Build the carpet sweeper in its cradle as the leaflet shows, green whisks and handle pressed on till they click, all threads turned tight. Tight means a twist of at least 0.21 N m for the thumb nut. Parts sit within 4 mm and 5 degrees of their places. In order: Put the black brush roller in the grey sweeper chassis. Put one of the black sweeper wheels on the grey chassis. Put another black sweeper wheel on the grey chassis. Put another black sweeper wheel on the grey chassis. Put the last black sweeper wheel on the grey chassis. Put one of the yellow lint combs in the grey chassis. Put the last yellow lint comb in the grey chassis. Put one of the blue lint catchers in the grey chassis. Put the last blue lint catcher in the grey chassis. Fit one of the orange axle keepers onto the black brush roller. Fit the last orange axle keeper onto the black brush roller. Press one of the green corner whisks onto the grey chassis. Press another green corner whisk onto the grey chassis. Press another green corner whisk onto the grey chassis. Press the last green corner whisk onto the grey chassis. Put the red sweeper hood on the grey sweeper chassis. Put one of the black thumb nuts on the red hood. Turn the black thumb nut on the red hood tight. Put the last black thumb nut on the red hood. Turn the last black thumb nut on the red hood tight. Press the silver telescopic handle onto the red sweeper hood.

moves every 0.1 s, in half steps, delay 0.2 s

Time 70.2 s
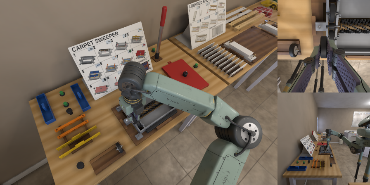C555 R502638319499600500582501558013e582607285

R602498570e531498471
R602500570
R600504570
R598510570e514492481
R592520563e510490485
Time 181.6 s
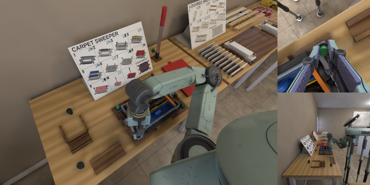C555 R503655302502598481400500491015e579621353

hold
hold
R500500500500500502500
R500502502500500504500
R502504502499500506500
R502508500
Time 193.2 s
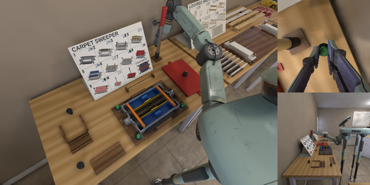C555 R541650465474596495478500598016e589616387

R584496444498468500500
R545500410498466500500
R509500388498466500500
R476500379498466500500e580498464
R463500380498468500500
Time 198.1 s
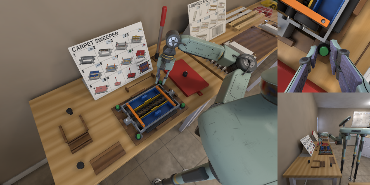C555 R536658383489596476409500542025e627619374

R585450536517490496500e548444442
R602472544519488492509e556460437
R610492547521486490500e558486441
R610500547521486492508e559484433
R598508542519488494500e550486437
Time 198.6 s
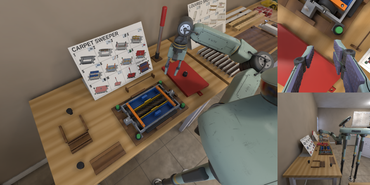C555 R555646391495599487406500535045e639611362

R583512536515490493500
R558518526510494497500
R535518515
R514512505
R504506502500500498500
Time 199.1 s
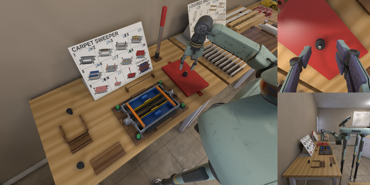C555 R576649400499600500404499527050e649612351

R500502500
hold
hold
hold
R500516500
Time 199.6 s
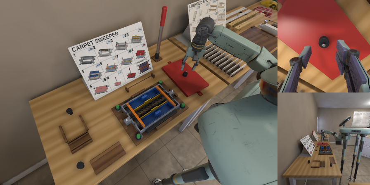C555 R577650401500600500404500527050e649612351

R500532500
R500544500
R500544500
R498540500
R500534500
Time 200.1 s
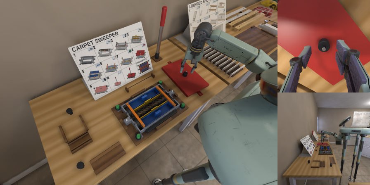C555 R577658401500600500404500527050e650616351

R500524500
R500516500
R500508500
hold
hold
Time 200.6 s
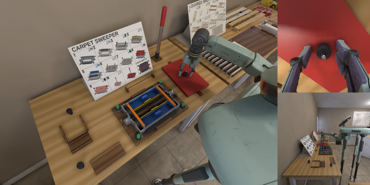C555 R577663401500600500404500527050e651619351

R500500500500500500460
R500500500500500500460
R500500500500500500460
R500498500500500500460
R500498500500500500463
R500500500
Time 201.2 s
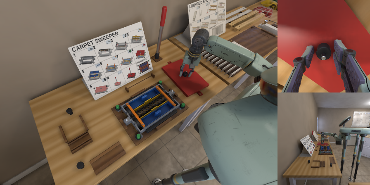C555 R577664401500600500404500527033e651619351

hold
hold
hold
hold
hold
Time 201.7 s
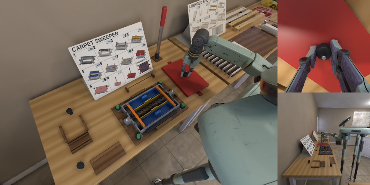C555 R577663401500600500404500527026e651619351

hold
R500478500
R496454496500496500500
R487426487500480500500
R472412473500462500500e481458506
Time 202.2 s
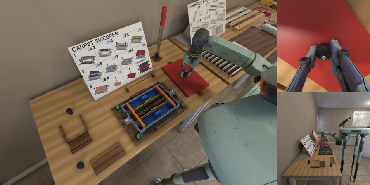C555 R577661401500600500404500527026e650617351

R452418453500446500500e476438500
R436438435500438500500e471446505
R425464424500436500500e470472521
R419482420500434500500e464490537
R416494415500434500500
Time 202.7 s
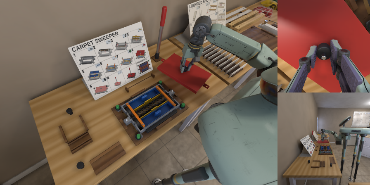C555 R566642390500600500401500486026e644606353

R414498413498432500500
R416500415498434500500
R416500415498434502500e430494556
R416500415498434502500e421488553
R418502416498434502500e408496557
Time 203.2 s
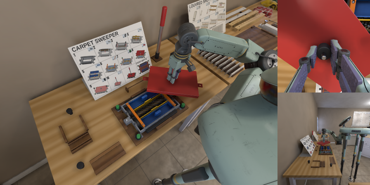C555 R545641368501600501426501432026e629604366

R421504420500438500500e398504560
R429506429500446502500
R438508440500456502500
R454514455498470500500
R471518471498484500500
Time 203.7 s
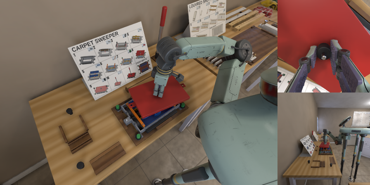C555 R525642348500600501472501404026e605603379

R485518485
R495512493500500502500
hold
hold
hold
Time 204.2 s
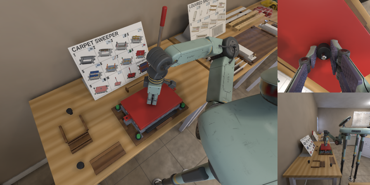C555 R520646342500600500482500402026e599604381

R500498502
hold
R500502502
R500506500
R500510500
R500510500
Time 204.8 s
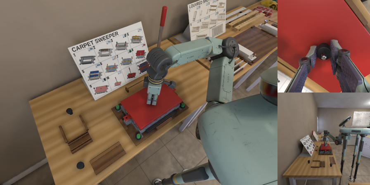C555 R520647342500600500482500402026e599604381

R500510500
R500510500
R500510498
R500510500
R500510500
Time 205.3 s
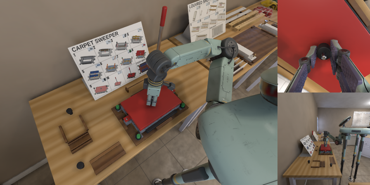C555 R520650342500600500482500402026e599605382

R500510500
R500508500
hold
hold
hold
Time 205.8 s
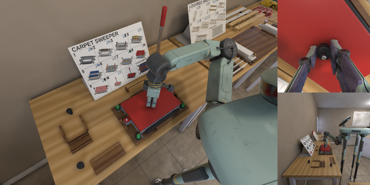C555 R519652342500600500482500402026e599606382

R500500500500500500514
Re500492496
hold
hold
hold
hold
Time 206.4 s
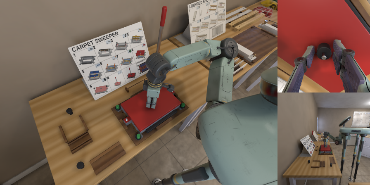C555 R519652342500600500482500402040e600605382

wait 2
R500474500
R496450498
R469438489
R438444480
R407464467e383476505
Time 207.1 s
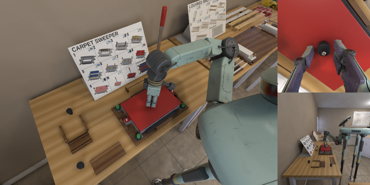C555 R519646342500600500482500402040e597602381

R394486452e363492505
R394500435e354506498
R397500422500500500503e359498482
R408502413e364508475
R412500409e371506463
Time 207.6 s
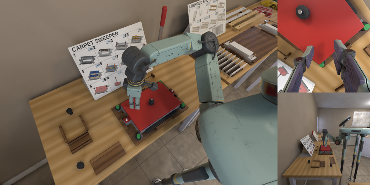C555 R494640330501600500482500402040e563598379

R411502403
R415502403
R417502402500498504500e386514437
R415502401e386520429
R413504401500500502500
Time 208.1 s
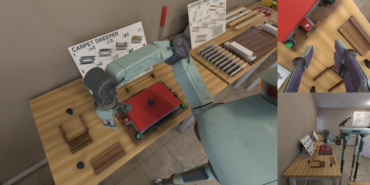C555 R472639306501600500482500402043e532598366

R415506403
R417516402
R422532410
R439554430
R455566449
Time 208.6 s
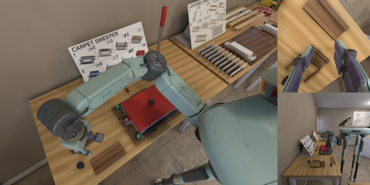C555 R451641281501600500483501402043e509601343

R474562473
R489546491
R498526500
hold
R500500500
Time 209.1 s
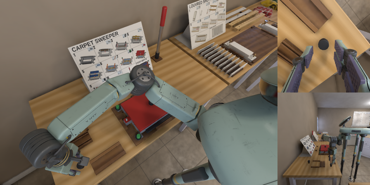C555 R443655272501600500482500402043e503607338

R500498500500498500500
R500500500
hold
R500504500
R500516500
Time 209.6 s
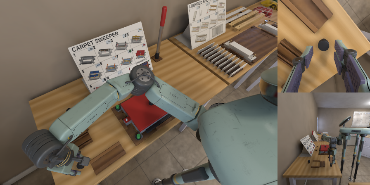C555 R443655272500600500483500401043e503607338

R498530502
R498536502
R498534500
R500526500
R500518500
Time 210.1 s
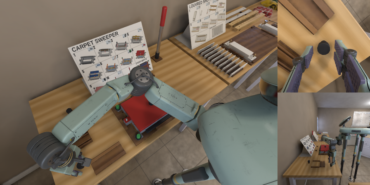C555 R442662272500600500483500401043e502610339

R500508500
R500502500
hold
R500500500500500500478
hold
hold
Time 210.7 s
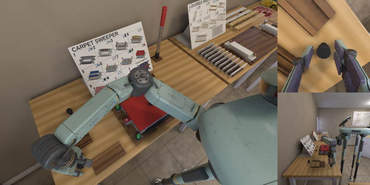C555 R442664272500600500483500401043e502611339

hold
hold
hold
hold
R500500500500500500493
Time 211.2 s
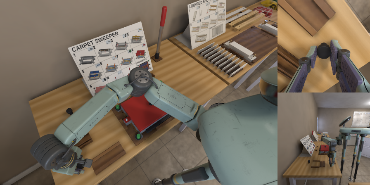C555 R442664272500600500483500401026e502611339

R500500500500500500504
hold
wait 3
R502476502
R505448507500498500500
R520418520500490500500
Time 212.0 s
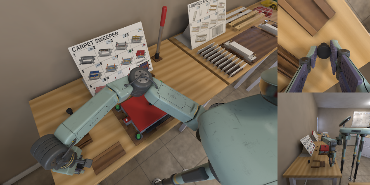C555 R443664272500600500483500401026e502611339

R537408538500480500500
R558422562500474500500
R575446580500474500500
R586474591500474498500
R591490595500472498500
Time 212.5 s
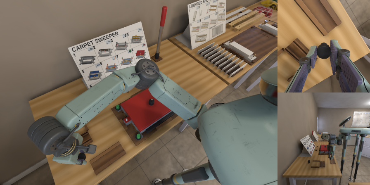C555 R452645282499600500497500400026e513603350

R591500595500472498500
R591500595500472498500
R589504593502474496500
R582506586502476496500
R569512573500480498500e579526552
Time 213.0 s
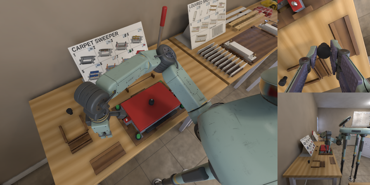C555 R474642305499600500521500402026e535607372

R557516558500484498500e575510537
R537520536e556496522
R520522520500496498500e537492510
hold
R502506502
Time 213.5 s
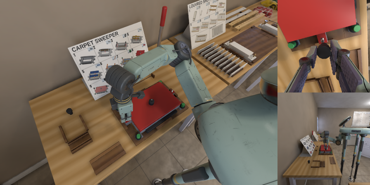C555 R489646320500600500534500406026e551610381

hold
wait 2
R498502500
hold
R498506500
R500510500
